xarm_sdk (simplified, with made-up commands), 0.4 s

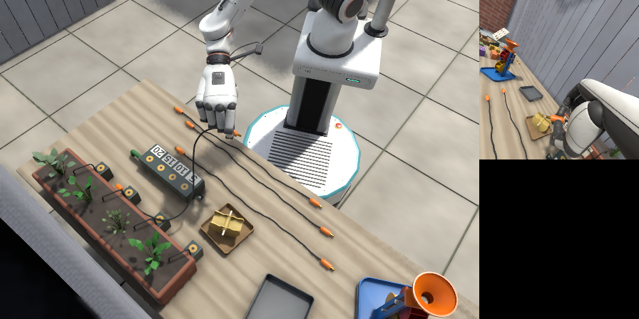R 594 -223 255, 35 18 -92, 90 20 38, 1, tips 24 49 155, 26 78 157, 9 64 89, -14 61 79, -31 59 72. Base. Camera 1199 -40 1086, -53 -13 -83, -26 96 1
arm.set_servo_cartesian([594.1, -222.7, 254.7, 157.5, -5.2, 104.7])
arm.set_gripper_position(7)
arm.move_thumb(24.2, 48.7, 154.6)
arm.move_index(26.2, 78.1, 156.6)
arm.move_middle(9.5, 64.0, 88.8)
arm.move_ring(-14.3, 61.0, 79.4)
arm.move_little(-31.1, 59.1, 72.4)
base.move(0.0, 0.0, 0.0)

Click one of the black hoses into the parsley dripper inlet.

arm.set_servo_cartesian([598.1, -279.7, 324.4, 152.6, 7.6, 112.0])
arm.set_gripper_position(0)
arm.move_thumb(26.2, 65.0, 147.1)
arm.move_index(29.1, 62.9, 148.1)
arm.move_middle(9.5, 64.1, 88.8)
arm.move_ring(-15.0, 61.1, 79.4)
arm.move_little(-30.5, 59.0, 72.5)
base.move(0.0, -0.1, 0.0)
